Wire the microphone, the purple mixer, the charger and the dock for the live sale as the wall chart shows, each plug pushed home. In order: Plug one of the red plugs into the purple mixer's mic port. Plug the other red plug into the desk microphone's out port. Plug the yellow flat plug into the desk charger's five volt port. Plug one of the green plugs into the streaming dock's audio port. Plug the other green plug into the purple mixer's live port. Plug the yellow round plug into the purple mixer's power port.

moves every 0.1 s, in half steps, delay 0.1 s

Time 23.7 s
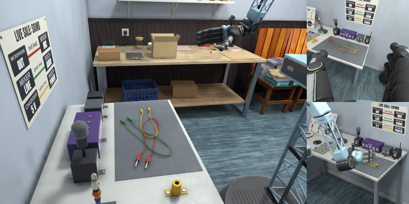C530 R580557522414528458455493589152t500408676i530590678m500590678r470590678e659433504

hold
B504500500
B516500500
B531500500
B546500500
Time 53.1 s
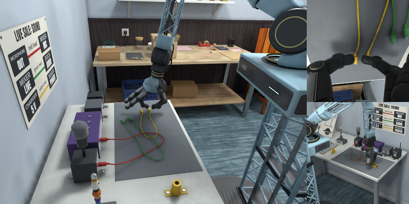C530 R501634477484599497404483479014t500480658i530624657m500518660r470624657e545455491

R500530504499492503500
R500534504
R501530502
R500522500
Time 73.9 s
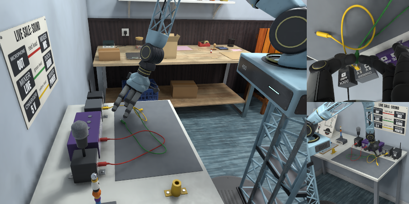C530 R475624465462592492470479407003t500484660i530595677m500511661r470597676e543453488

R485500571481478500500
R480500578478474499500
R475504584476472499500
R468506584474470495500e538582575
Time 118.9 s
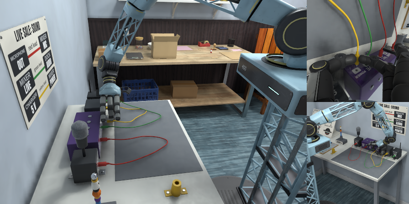C530 R457633443512575435512434426004t500484659i530599675m500511661r470594676e511485468

R493500500500500504500
R490500499
R487498499
R487500499
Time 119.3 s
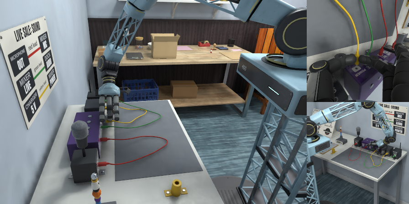C530 R455633443510576435513435425004t500484659i530599675m500511661r470594676e511485469

R489500497
R492500498
R489498497e496502493
R489500497e493506493
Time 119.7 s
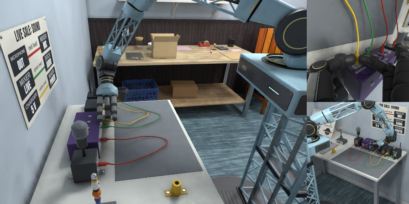C530 R453633443511576435513435425003t500484660i530599675m500511660r470594676e510486468

R487500499e494506494
R485500498e495508496
R483500499e497506495
R482500497e495508496
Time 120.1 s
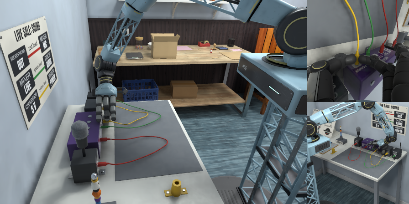C530 R452633443511576435513434426003t500484660i530599675m500511660r470594676e509487467

R479500497e494508494
R482500497
hold
hold
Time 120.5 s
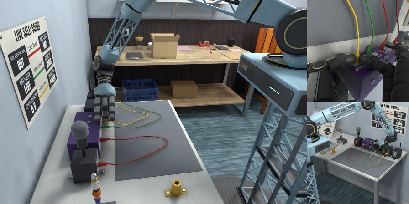C530 R450633442510576435513435426003t500484660i530599675m500511660r470594676e509488466

hold
hold
R497500499
R500500500t500517489m500476484
Rt500506497m500491496
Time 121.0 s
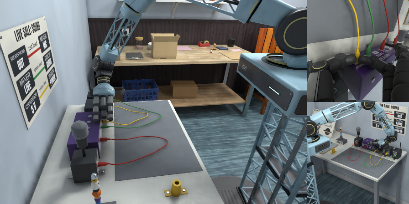C530 R449632442510576435513435426004t500484660i530599675m500511661r470594676e509488466

Rt500499500m500499500
Rm500501500
Rt500499500
Rt500498500m500502500
R502500499t500496500i500503498m500504500r500504498
Rt500493499i500511494m500507500r500512494
Rt500491498i500516490m500509499r500516491
Rt500495498i500518487r500521488
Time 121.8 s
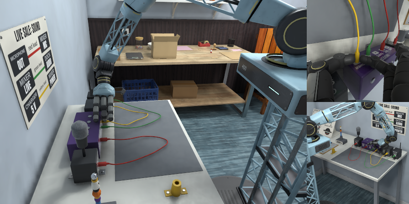C530 R450633442510576436513435425013t500479659i530605672m500516661r470601673e509487466

Rt500498499i500514489m500504500r500515491
Ri500511491r500511492
Rt500501500r500507494
Ri500504497r500506495
